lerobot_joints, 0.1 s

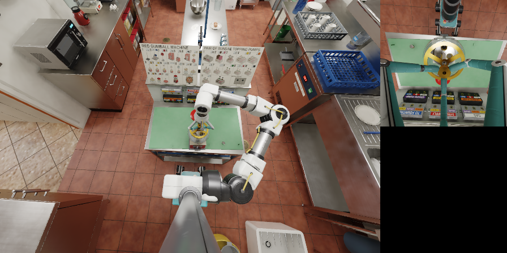R joints 100 34 -83 114 -78 98 -163, 376 -46 1236, 0 0 -100, 44 90 0, 24, tips 0 -17 167, 17 10 167, -15 10 167. Torso joints 524. Base. Camera 35 -4 2026, 40 3 -92, 6 -100 0
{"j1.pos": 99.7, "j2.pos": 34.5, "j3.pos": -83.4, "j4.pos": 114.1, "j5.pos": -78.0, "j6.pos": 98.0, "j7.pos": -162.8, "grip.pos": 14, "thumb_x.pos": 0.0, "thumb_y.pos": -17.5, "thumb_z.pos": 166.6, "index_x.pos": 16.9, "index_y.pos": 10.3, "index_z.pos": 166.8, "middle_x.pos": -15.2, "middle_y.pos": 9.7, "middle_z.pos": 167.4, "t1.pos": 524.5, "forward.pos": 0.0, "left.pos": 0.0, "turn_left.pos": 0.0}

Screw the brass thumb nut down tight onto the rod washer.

{"j1.pos": 99.5, "j2.pos": 34.4, "j3.pos": -83.5, "j4.pos": 114.1, "j5.pos": -78.3, "j6.pos": 97.8, "j7.pos": -162.8, "grip.pos": 5, "thumb_x.pos": 0.0, "thumb_y.pos": -14.9, "thumb_z.pos": 165.4, "index_x.pos": 10.9, "index_y.pos": 7.4, "index_z.pos": 163.8, "middle_x.pos": -9.2, "middle_y.pos": 7.8, "middle_z.pos": 164.4, "t1.pos": 524.5, "forward.pos": 0.1, "left.pos": -0.2, "turn_left.pos": 0.0}
